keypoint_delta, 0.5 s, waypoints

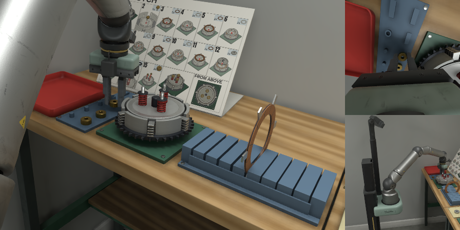R -122 344 790, 0 100 0, 97 0 -23, 24. Camera 372, 3 43 90, 100 -7 0

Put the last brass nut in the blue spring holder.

R500514500523500496476500504
